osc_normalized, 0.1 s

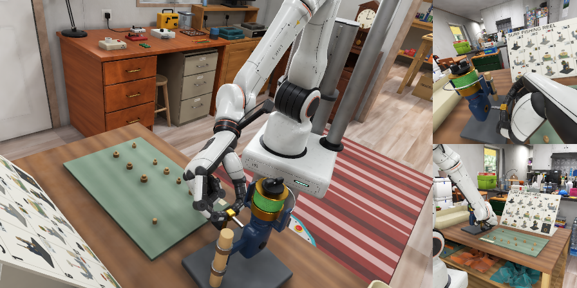R 586 -8 69, 38 62 -68, 88 -48 5, 4, tips 24 48 154, 26 81 157, 9 65 89, -14 61 79, -31 59 72. Base. Camera 1015 96 520, -79 -30 -53, -43 89 15

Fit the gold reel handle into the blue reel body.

[0.003, 0.018, 0.000, -0.003, 0.006, -0.007, 1.00, 0.000, 0.000, 0.000, 0.000, 0.000, 0.000, 0.000, 0.000, 0.000, 0.000, 0.000, 0.000, 0.000, 0.000, 0.000, 0.000, 0.000, 0.000]
